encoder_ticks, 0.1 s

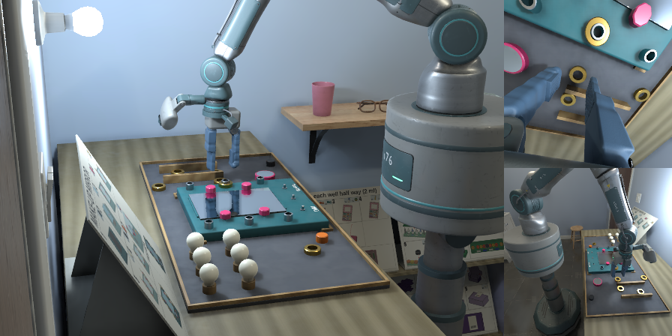R joints 27 54 99 4 24 57, 543 -259 63, 5 0 -100, 100 4 5, 44. Torso joints 356. Base. Camera 948 1399 663, -28 -90 -34, -96 29 1
2360,2664,3169,2090,2327,2697,44,356,0,0,2048

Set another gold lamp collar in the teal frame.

2360,2678,3163,2091,2319,2697,44,356,0,0,2048
